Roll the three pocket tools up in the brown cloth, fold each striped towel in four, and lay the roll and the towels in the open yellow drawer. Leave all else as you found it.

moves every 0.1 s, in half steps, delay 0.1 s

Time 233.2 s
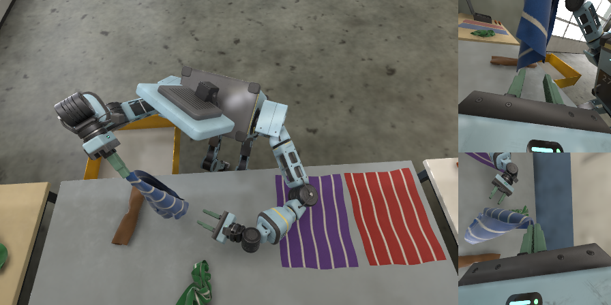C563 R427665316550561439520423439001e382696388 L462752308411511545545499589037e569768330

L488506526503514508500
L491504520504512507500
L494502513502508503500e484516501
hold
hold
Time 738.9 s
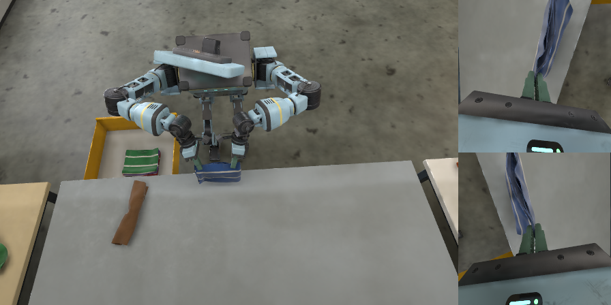C563 R462755361527585455504452412004e375709416 L494755361478585452496548588004e575713422

hold
hold
hold
hold
hold
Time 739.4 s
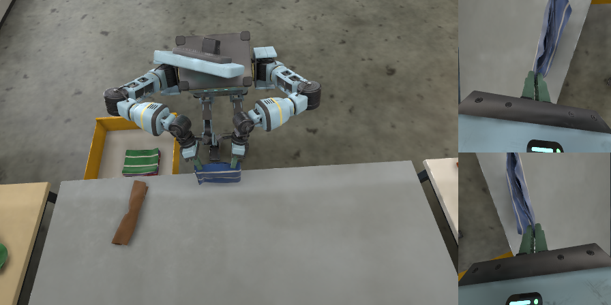C563 R462755361527585455504452412004e375709416 L494755361478585452496548588004e575713422

hold
hold
hold
hold
hold
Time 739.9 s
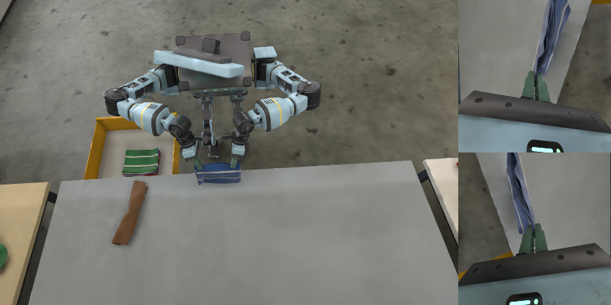C563 R462755361527585455504452412004e375709416 L494755361478585452496548588004e575713422

B499500500
B492497500
B480493500
B467488500
B455484500
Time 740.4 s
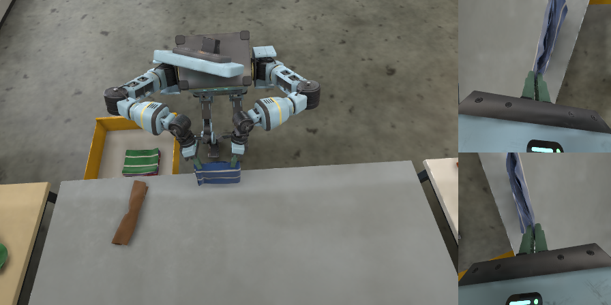C563 R460755365527585456505453412004e372709423 L492755366478585453496548588004e572713430

B447482500
B443480500
B444480500
B449482500
B457485500
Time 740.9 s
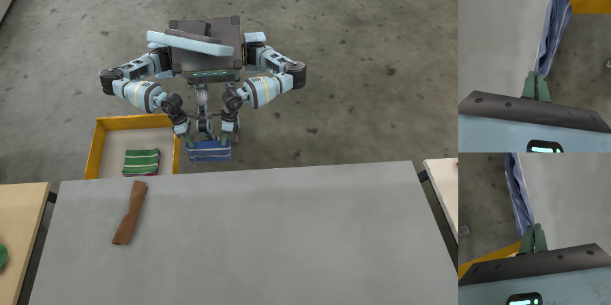C563 R448754395527585455504452412004e360709452 L480754395478585452496548587004e560713458

B468489500
B481494500
B494498500
B501498500
B502495500
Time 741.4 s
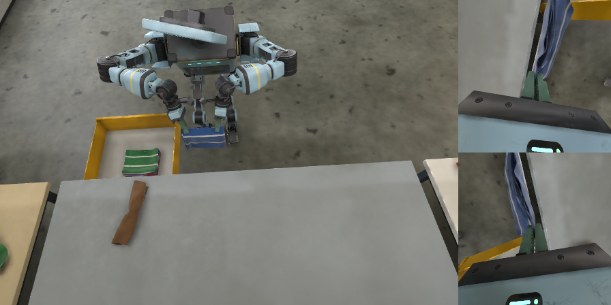C563 R443754406527585455504452412004e356709461 L475754407478585452496548587004e556713467

B500491500
B499488500
R498498501 B499485500
B499482500
B499479500
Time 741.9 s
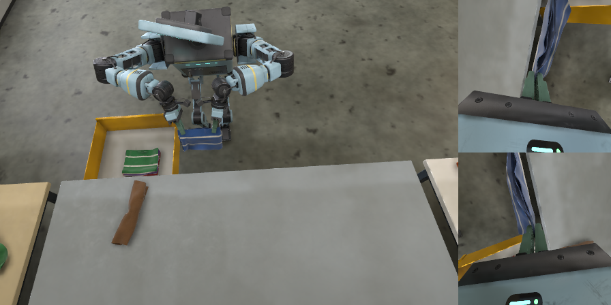C563 R437755405527585455504452412004e349709461 L470755406478585452496548588004e549713467

B499476500
B499474500
B499472501
B499470501
B499467500
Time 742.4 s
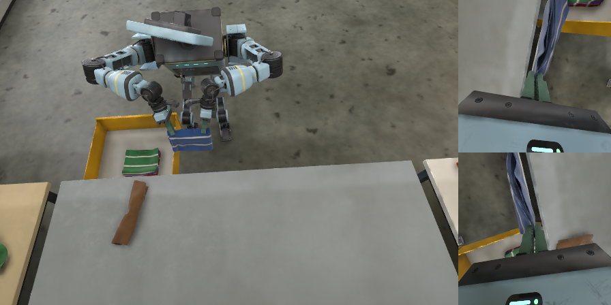C563 R424755405527585455505452412004e335709460 L456755406478585452496548588004e535713467

B499466499
B499464500
B499463500
B499462500
B499461500
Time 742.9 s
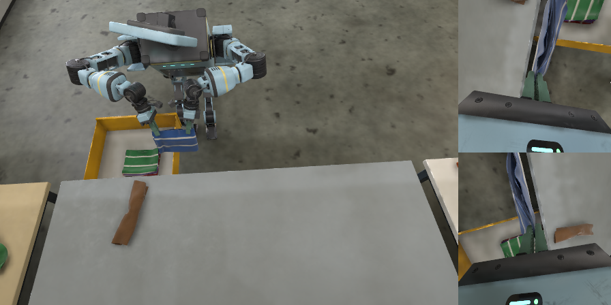C563 R404755405527585455504452412004e315709460 L437755405478585452496548588004e515713466

B499461500
B499461500
B499461500
B499460500
B499461500
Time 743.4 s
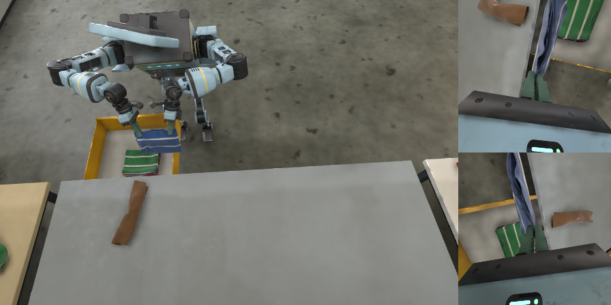C563 R383755404527585455504452412004e294709459 L415755405478585452496548588004e494713466

B499462500
B499463500
B499464501
B499466501
B499468500
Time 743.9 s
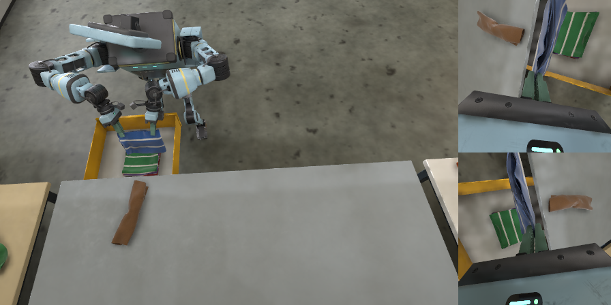C563 R363755403527585455505452412004e274709459 L395755404478585452495548588004e474713465

B499469500
B499471500
B499474500
B499477500
B500479500
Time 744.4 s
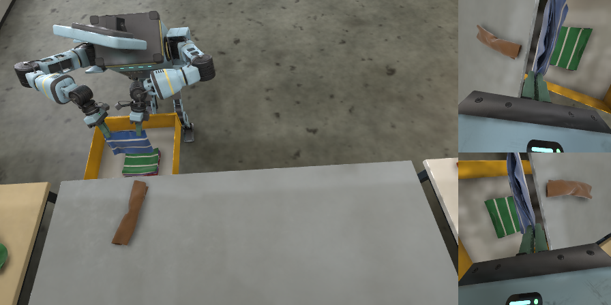C563 R347755403527585455505452412004e259709458 L379755404478585452496548588004e459713465

B500482500
B500485500
B499488500
B499491500
B500494500
